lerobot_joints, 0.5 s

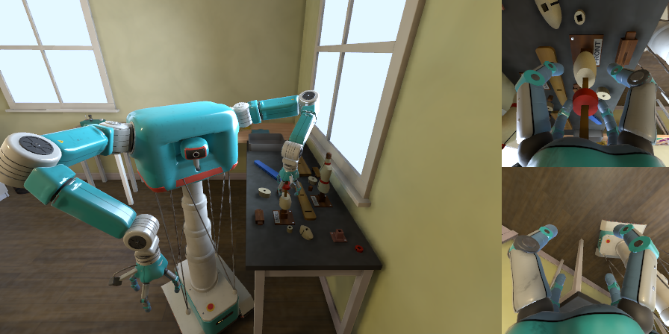R joints 94 62 -120 106 -86 48 97, 427 -307 132, 0 -1 -100, -77 63 -1, 102, tips 0 -58 123, 58 0 123, 0 58 123, -58 0 123. L joints 90 71 -104 122 -85 75 -17, 338 314 198, -18 16 -97, 12 -97 -19, 71, tips 0 49 123, 48 0 123, 0 -36 124, -36 0 124. Torso joints 522. Base. Camera 938 -353 754, -71 54 -45, 60 80 1
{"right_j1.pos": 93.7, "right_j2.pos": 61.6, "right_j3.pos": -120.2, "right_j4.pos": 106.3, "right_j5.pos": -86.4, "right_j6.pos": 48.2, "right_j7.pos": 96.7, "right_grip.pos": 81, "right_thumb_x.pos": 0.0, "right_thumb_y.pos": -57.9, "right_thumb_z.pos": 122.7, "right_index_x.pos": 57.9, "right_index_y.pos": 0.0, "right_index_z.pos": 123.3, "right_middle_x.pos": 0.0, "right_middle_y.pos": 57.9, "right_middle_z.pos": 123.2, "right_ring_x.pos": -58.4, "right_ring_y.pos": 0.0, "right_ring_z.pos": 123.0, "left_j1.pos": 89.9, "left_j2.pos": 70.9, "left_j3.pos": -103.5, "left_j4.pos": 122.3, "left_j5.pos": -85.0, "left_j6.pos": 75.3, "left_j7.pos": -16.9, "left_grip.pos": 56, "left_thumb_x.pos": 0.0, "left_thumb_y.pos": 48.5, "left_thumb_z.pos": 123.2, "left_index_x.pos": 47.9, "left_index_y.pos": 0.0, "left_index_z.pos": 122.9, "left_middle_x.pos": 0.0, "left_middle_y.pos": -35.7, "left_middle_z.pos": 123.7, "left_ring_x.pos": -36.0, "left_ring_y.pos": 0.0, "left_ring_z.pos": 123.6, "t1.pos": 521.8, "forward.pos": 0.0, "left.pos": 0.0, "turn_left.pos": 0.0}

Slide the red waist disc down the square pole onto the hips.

{"right_j1.pos": 93.7, "right_j2.pos": 61.6, "right_j3.pos": -120.2, "right_j4.pos": 106.3, "right_j5.pos": -86.3, "right_j6.pos": 48.2, "right_j7.pos": 96.7, "right_grip.pos": 82, "right_thumb_x.pos": 0.0, "right_thumb_y.pos": -58.3, "right_thumb_z.pos": 123.3, "right_index_x.pos": 57.8, "right_index_y.pos": 0.0, "right_index_z.pos": 123.2, "right_middle_x.pos": 0.0, "right_middle_y.pos": 58.4, "right_middle_z.pos": 123.5, "right_ring_x.pos": -58.1, "right_ring_y.pos": 0.0, "right_ring_z.pos": 123.0, "left_j1.pos": 84.2, "left_j2.pos": 66.0, "left_j3.pos": -107.1, "left_j4.pos": 118.5, "left_j5.pos": -91.5, "left_j6.pos": 69.3, "left_j7.pos": -15.0, "left_grip.pos": 45, "left_thumb_x.pos": 0.0, "left_thumb_y.pos": 48.6, "left_thumb_z.pos": 123.2, "left_index_x.pos": 48.3, "left_index_y.pos": 0.0, "left_index_z.pos": 122.9, "left_middle_x.pos": 0.0, "left_middle_y.pos": -22.2, "left_middle_z.pos": 120.8, "left_ring_x.pos": -22.7, "left_ring_y.pos": 0.0, "left_ring_z.pos": 120.7, "t1.pos": 522.1, "forward.pos": 0.1, "left.pos": 0.0, "turn_left.pos": 0.0}
